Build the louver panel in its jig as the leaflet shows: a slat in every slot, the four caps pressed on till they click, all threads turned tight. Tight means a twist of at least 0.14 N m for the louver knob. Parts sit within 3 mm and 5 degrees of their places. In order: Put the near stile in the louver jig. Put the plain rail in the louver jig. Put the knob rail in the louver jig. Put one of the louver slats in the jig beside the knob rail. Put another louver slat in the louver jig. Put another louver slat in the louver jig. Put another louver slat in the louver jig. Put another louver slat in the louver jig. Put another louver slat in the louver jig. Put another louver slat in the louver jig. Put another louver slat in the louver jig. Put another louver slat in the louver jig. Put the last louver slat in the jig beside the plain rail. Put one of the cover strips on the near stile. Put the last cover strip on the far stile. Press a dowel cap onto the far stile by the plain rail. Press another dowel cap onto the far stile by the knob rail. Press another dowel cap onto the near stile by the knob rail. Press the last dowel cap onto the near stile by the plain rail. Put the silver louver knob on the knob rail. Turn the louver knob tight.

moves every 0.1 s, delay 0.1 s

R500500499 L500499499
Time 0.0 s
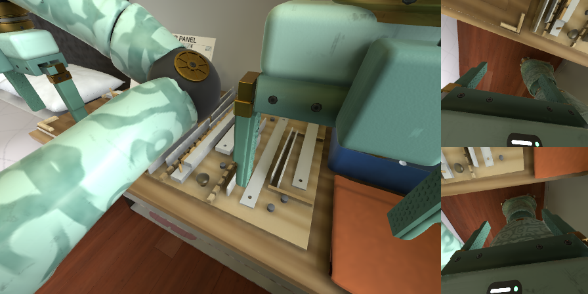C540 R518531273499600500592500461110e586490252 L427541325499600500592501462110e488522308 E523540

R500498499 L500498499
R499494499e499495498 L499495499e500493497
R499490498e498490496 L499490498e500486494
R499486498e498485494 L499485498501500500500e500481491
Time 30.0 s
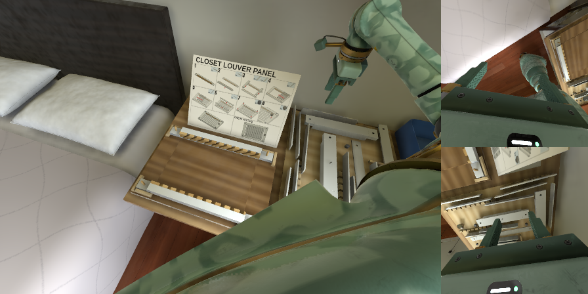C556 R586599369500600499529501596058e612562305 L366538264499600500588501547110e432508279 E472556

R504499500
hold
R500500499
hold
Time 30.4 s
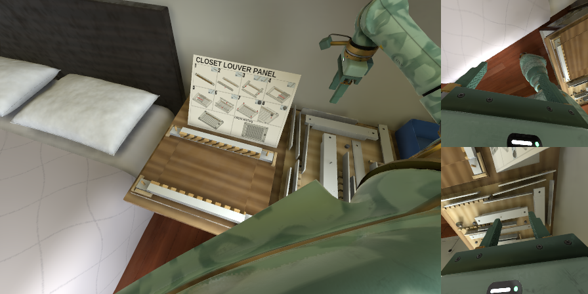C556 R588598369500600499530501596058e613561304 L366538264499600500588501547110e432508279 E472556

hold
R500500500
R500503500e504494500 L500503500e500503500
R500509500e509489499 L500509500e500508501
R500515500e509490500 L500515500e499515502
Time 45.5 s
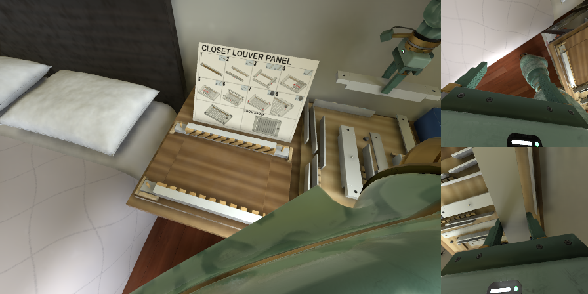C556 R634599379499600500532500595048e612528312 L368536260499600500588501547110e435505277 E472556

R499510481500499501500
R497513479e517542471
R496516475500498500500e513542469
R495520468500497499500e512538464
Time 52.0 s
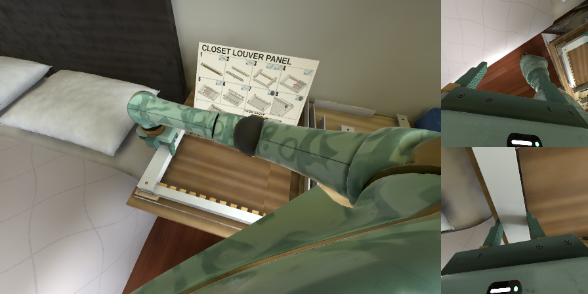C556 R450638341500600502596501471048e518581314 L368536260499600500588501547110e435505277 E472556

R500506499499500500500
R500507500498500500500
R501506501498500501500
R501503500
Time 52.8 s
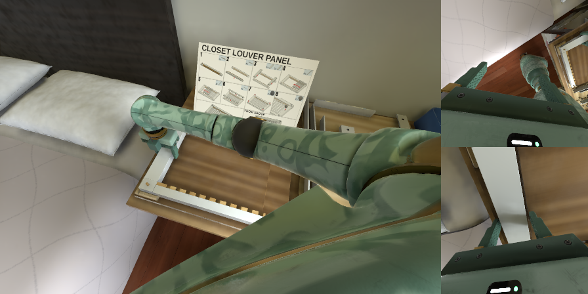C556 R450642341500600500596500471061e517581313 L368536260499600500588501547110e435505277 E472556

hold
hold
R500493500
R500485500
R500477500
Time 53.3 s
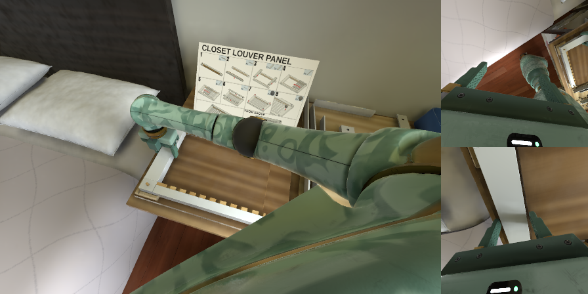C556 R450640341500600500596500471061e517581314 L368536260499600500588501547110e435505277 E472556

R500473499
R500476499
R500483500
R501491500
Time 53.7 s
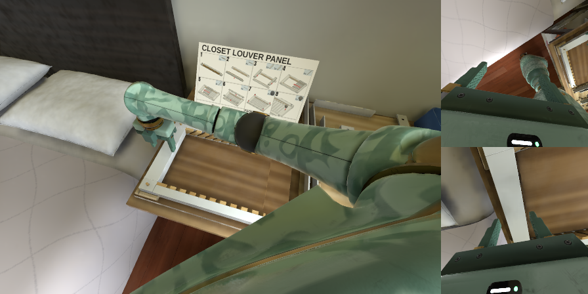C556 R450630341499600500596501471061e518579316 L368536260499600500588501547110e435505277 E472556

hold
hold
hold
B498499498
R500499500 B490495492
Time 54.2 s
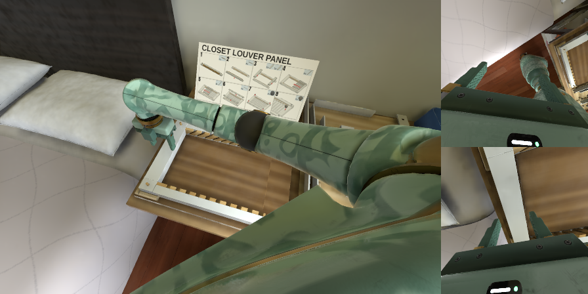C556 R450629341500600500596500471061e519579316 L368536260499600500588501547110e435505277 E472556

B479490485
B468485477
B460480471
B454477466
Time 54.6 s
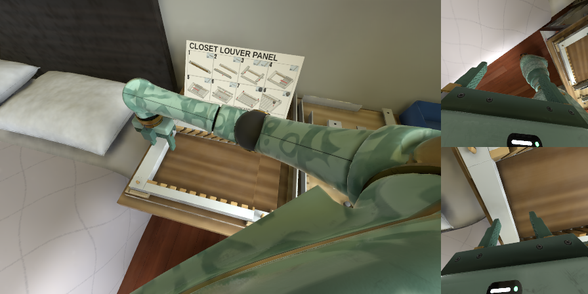C556 R450629341500600500596500471061e519579316 L368537260500600499588501547110e435505277 E472556

B450477463
B449476462
B450476464
B454478467
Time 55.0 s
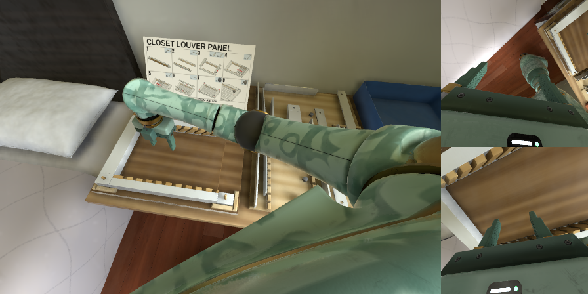C556 R450629341500600500596500471061e518579316 L368536260499600500588501547110e435505277 E472556

B462482471
B471486478
B481490486
B491496494
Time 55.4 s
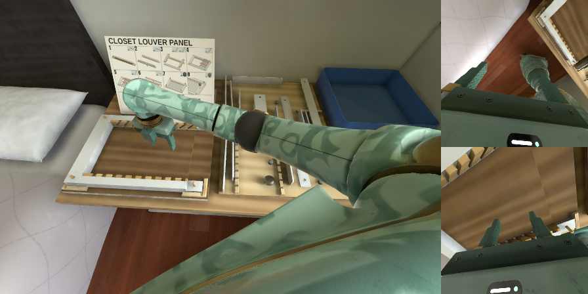C556 R450628341499600500596501471061e518579317 L368536260499600500588501547110e434505278 E472556

hold
hold
hold
hold
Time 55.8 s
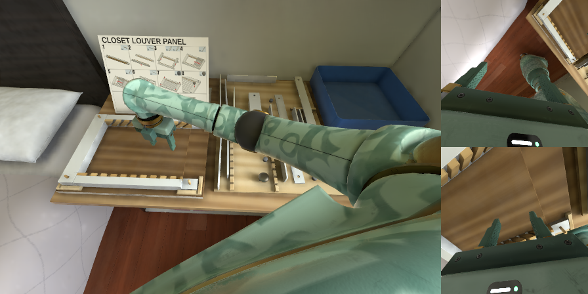C556 R450629341500600500596500471061e519579316 L368537260499600500588501547110e435505277 E472556

R509499503500499500500
R517500508
R528500514500498500500
R539500519500497500495
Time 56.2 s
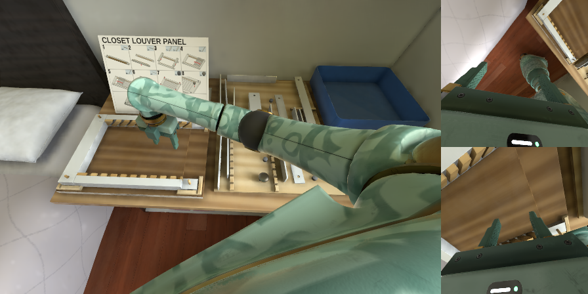C556 R453628343500600500596500472061e522580317 L368536260499600500588501547110e435505277 E472556

R545500521500496500500
R547499523500496500500
R548500523499496499500
R548499524499496499500
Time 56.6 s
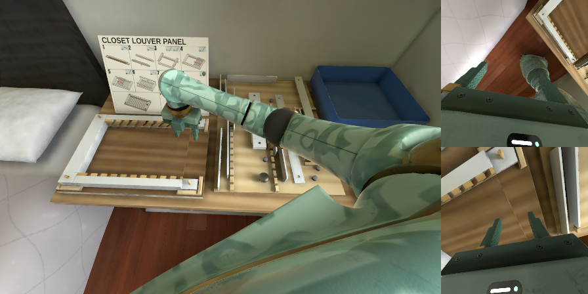C556 R471628352499600501597501477056e538582322 L368536260499600500588501547110e435505277 E472556

R548500524500495500500
R548499524500496500500
R549500523500496499500
R548500523500496499500
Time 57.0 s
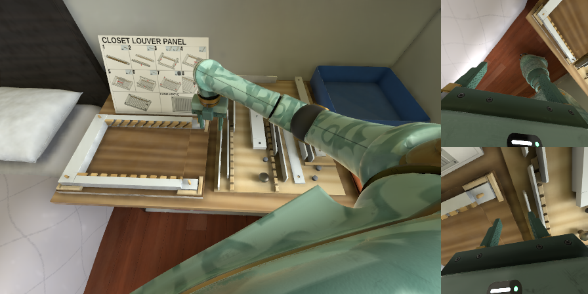C556 R492628363499600500599501483056e554581324 L368536260499600500588501547110e435505277 E472556

R548499523500496500500e527496499
R548499523499496500500e525496498
R548499524500496499500
R548500523500496499500
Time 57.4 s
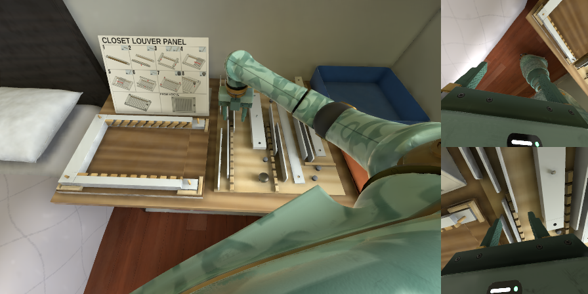C556 R513628373499600499599501490056e567579324 L368536260499600500588501547110e435505277 E472556

R546502522500496500500
R540505520500497500500
R528509514500498499500
R514512507
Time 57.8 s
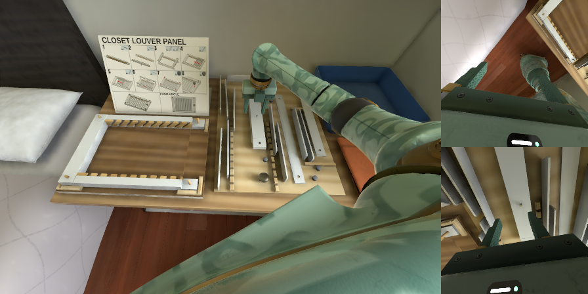C556 R533630383499600499600501495056e575576324 L368536260499600500588501547110e435505277 E472556

R505508502
R502502500501500500500
hold
R500500499
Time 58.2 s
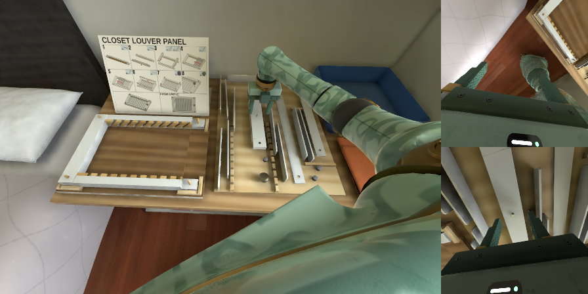C556 R537633385499600499600501496056e576577323 L368536260499600500588501547110e435505277 E472556

hold
hold
R498505501
R496512502
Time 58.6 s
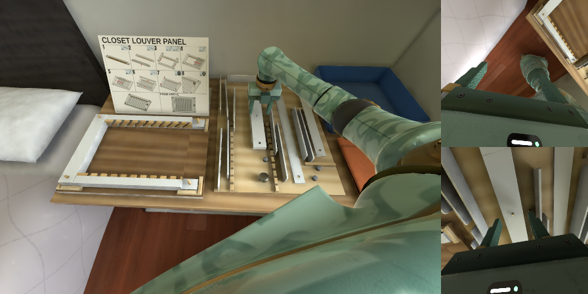C556 R536633385499600499600501496056e576577323 L368536260499600500588501547110e435505277 E472556

R497518501
R499520500
R500518500
R500513499
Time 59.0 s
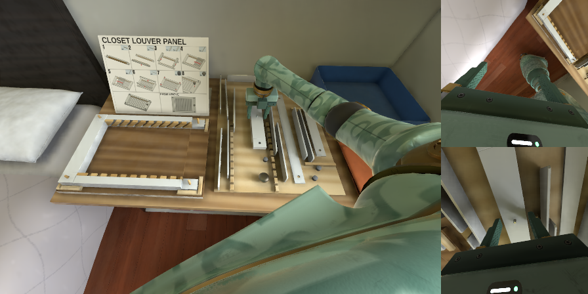C556 R535641385499600499600501496056e572579323 L368536260499600500588501547110e435505277 E472556

R501507499
hold
R500499500
R500499500500499500460
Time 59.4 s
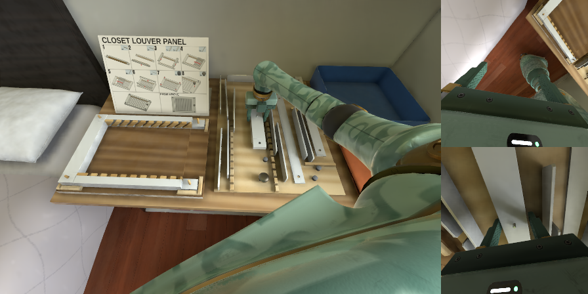C556 R536644385499600499600501496056e571580322 L368536260499600500588501547110e435505277 E472556

R500499500500499501460
R500499500500500501460
R500499500500500500490
R500499500500500500490
R500499499500500500490
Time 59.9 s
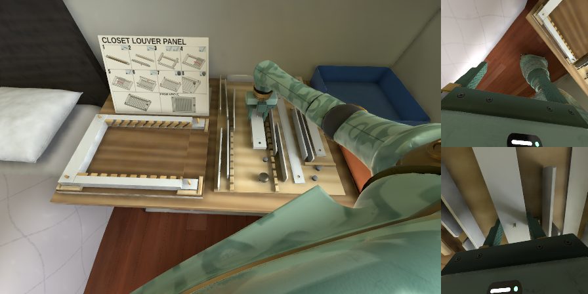C556 R536644385499600499600501497048e571580322 L368536260499600500588501547110e435505277 E472556

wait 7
R501499500
hold
hold
hold
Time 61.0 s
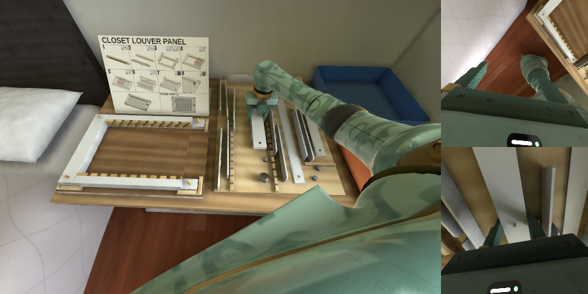C556 R536644385499600499600501497048e571580322 L368536260499600500588501547110e435505277 E472556

R500491499
R500482499
R500472500
R498465499
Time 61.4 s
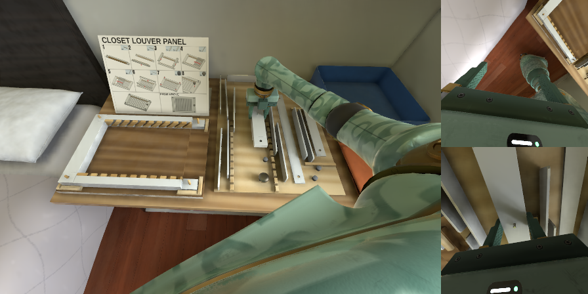C556 R536639385499600499600501497048e573579322 L368536260499600500588501547110e435505277 E472556

R487465492500501500500
R475471484
R465482477
R459493473
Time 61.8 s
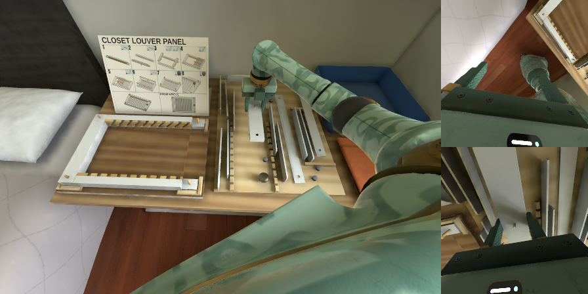C556 R529626381499600500600501496048e575576324 L368536260499600500588501547110e435505277 E472556

R456499471
R456500471e480510499
R457499471
R457499471499500501500
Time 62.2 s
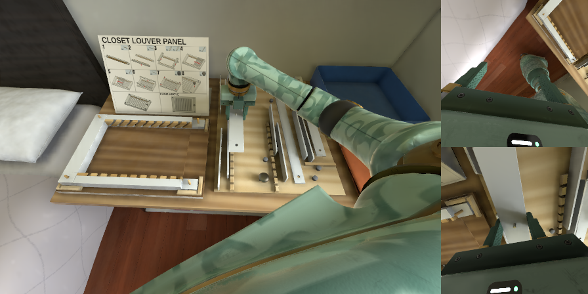C556 R510625368499600500600501496048e569579324 L368536260499600500588501547110e435505277 E472556

R456499472
R456499472
R457499472
R458499472e469506496
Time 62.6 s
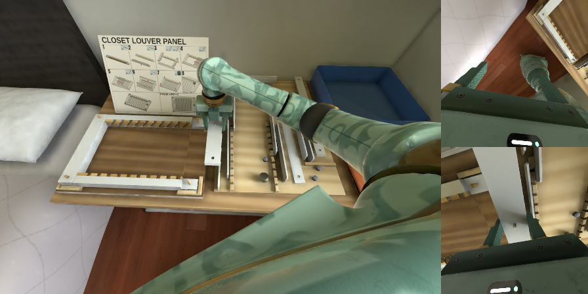C556 R491625356499600499600501496048e558581324 L368536260499600500588501547110e435505277 E472556

R462503474500501501500
R467509478
R479513486
R491514493
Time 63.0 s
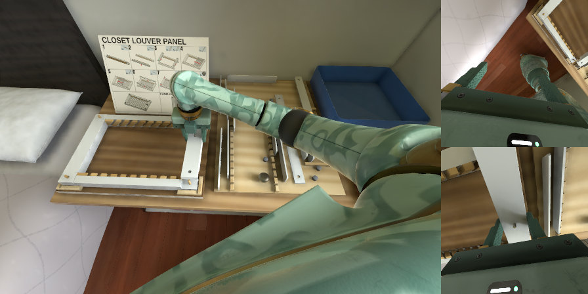C556 R476628346499600499600501495048e545583322 L368536260499600500588501547110e435505277 E472556

R498509497
hold
hold
hold
R501500499501499499500
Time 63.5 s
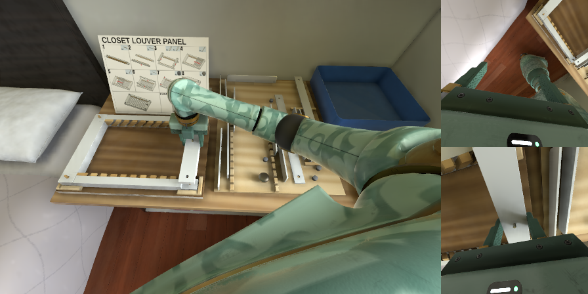C556 R474632345498600499600501495048e543585320 L368536260499600500588501547110e435505277 E472556

R502501499502499498500
R501503499
R500506499501500500500
R501507499501500500500
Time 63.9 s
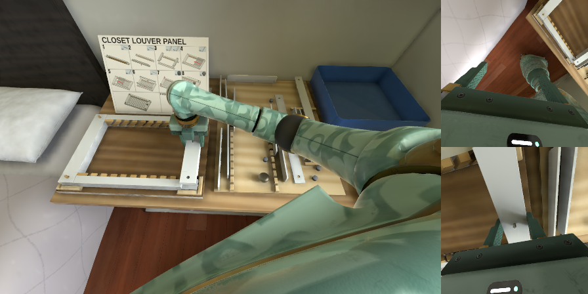C556 R475633345500600501600500496048e543585320 L368536260499600500588501547110e435505277 E472556

R501507500
R501507500
R501506499
R501504499
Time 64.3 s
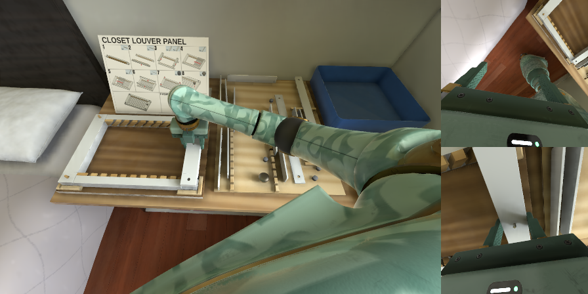C556 R475636345500600502600500496048e543587319 L368536260499600500588501547110e435505277 E472556

R501503498
R501505499499500500500
R501507499
R500507500499500500500
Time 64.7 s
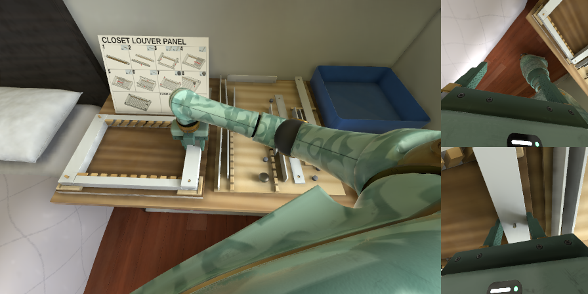C556 R475638345500600501600500496048e543587318 L368536260499600500588501547110e435505277 E472556

R500506500
R500503500499500500500
R500501500499500500513
R500500500
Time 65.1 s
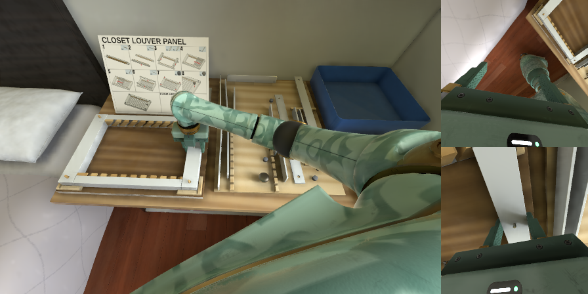C556 R475641345500600499600500496048e542588317 L368536260499600500588501547110e435505277 E472556

hold
hold
hold
hold
R501493499
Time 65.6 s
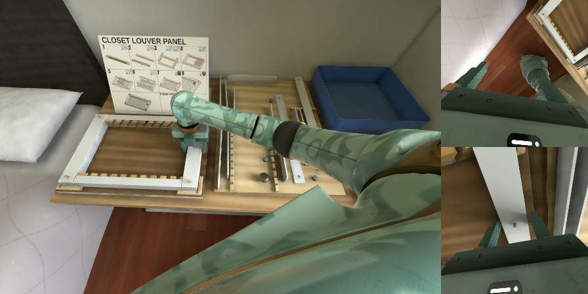C556 R475642345500600499600500496061e542588317 L368536260499600500588501547110e435505277 E472556

R501484499
R500474500
R502469499500500500460
R514475490500500500460
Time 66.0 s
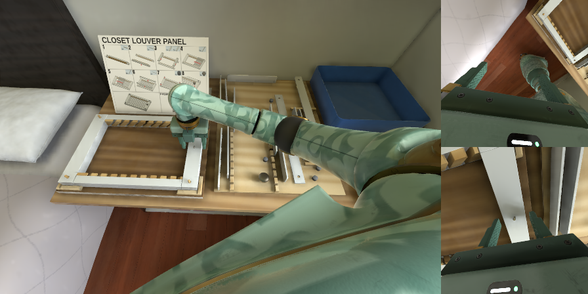C556 R475633345500600499600500496061e543586319 L368536260499600500588501547110e435505277 E472556

R528486479500500500460
R536494473500500500483
R537499472e540504494
R535503474e537505490
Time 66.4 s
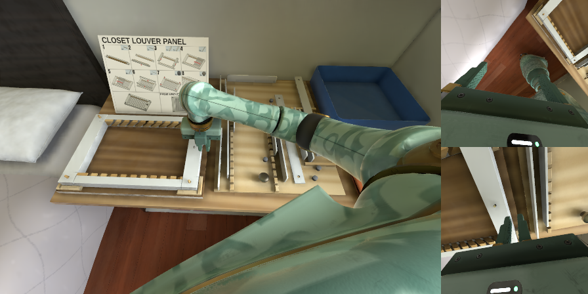C556 R487628336499600500600501496014e555585321 L368536260499600500588501547110e434505277 E472556

R530507477
R520511485
R510513493
R503509497
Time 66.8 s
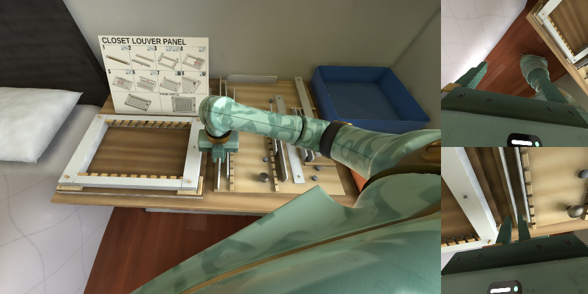C556 R497632329500600500600500496014e568588317 L368536260499600500588501547110e434505277 E472556

R501503499
hold
hold
R501504500
R500508500500501500500
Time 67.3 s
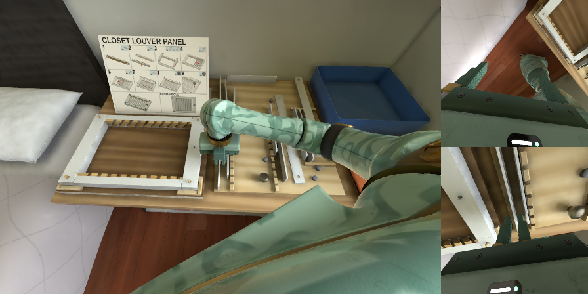C556 R498633328500600499600500496014e569588315 L368536260499600500588501547110e435505277 E472556

R500512500
R500514500
R500512499
R500508499
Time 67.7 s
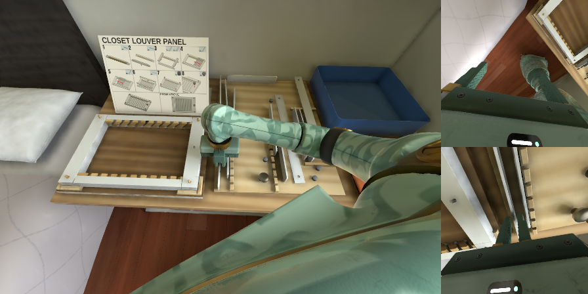C556 R498638328500600499600500495014e569590313 L368536260499600500588501547110e435505277 E472556

R500504500501500500500
hold
hold
R501499499500500500486
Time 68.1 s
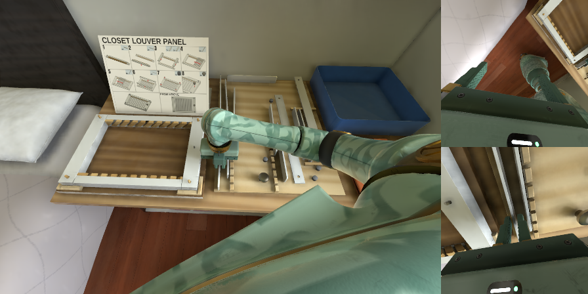C556 R498641328500600500600500495014e569591312 L368536260499600500588501547110e435505277 E472556

hold
R500500500
hold
hold
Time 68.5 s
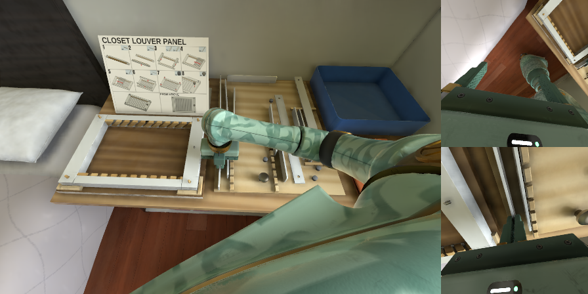C556 R498641328500600500600500495004e569591312 L368536260499600500588501547110e435505277 E472556

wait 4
R500501500
hold
hold
R500492500
R500482500
R500471500
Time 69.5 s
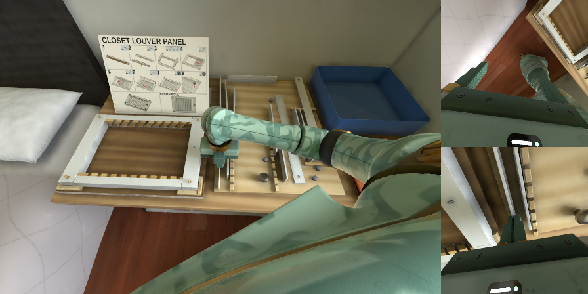C556 R498638328500600500600500495004e569591313 L368536260499600500588501547110e435505277 E472556

R498463500500500501500e499486515
R489465502500500507500e498491509
R479473504500500513500e497500501
R473485505501500516500
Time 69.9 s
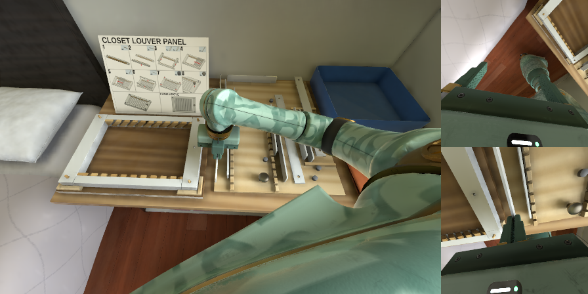C556 R495624329493600500600507495004e569586318 L368536260499600500588501547110e435505277 E472556

R471494505501500518500
R471497506502500519500
R471498506502500519500
R470498505502500520500
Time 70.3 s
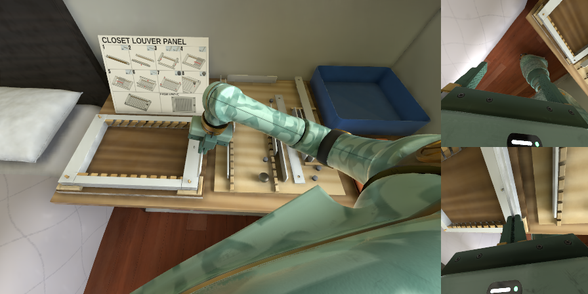C556 R482621331467594501594533495004e567591313 L368536260499600500588501547110e435505277 E472556

R471499505502500519500
R474505505502500518500e495517477
R478513504501500516500e495517475
R487518503501500510500
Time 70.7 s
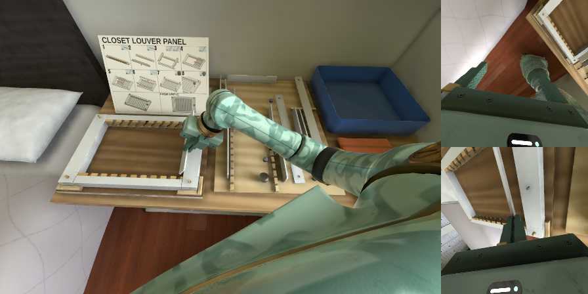C556 R470623333443582502582557496004e565598305 L368536260499600500588501547110e435505277 E472556

R495518501
R499512500
hold
hold
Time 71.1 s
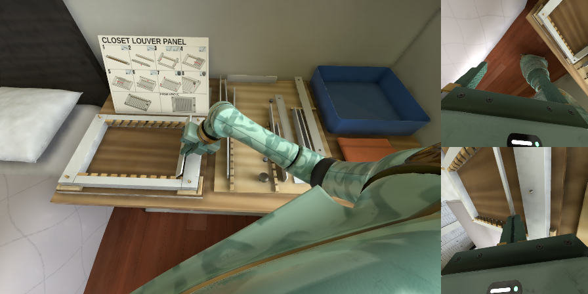C556 R468629334439579503579562497004e565601299 L368536260499600500588501547110e435505277 E472556

hold
R502503500500500501500
R504508500500500503500
R505510499500500503500
